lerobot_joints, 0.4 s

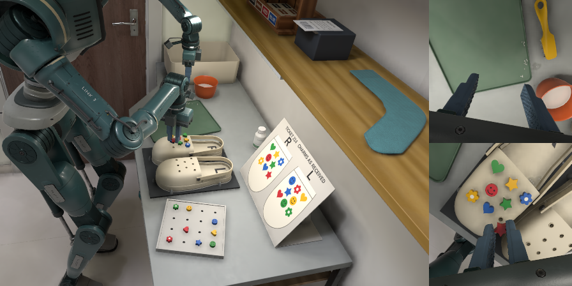R joints 44 13 -75 93 -134 94 0, 370 1 116, 0 0 -100, 96 -29 0, 16. L joints 79 69 -105 110 77 -68 44, 389 336 181, 0 1 -100, 0 100 1, 60. Torso joints 456. Base. Camera 453 -982 868, 5 79 -61, 99 2 10
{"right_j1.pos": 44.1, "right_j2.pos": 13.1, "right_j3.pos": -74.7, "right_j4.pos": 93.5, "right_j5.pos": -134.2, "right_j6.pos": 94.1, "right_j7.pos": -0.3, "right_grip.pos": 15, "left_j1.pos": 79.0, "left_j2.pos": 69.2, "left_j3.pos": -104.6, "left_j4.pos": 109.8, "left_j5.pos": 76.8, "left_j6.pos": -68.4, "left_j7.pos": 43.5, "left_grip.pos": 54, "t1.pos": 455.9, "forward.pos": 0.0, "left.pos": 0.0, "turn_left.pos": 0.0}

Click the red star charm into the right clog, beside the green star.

{"right_j1.pos": 42.4, "right_j2.pos": 12.6, "right_j3.pos": -74.8, "right_j4.pos": 91.1, "right_j5.pos": -136.0, "right_j6.pos": 92.1, "right_j7.pos": -1.8, "right_grip.pos": 0, "left_j1.pos": 78.9, "left_j2.pos": 69.1, "left_j3.pos": -104.6, "left_j4.pos": 109.7, "left_j5.pos": 76.8, "left_j6.pos": -68.3, "left_j7.pos": 43.5, "left_grip.pos": 54, "t1.pos": 456.6, "forward.pos": 0.0, "left.pos": 0.0, "turn_left.pos": 0.0}
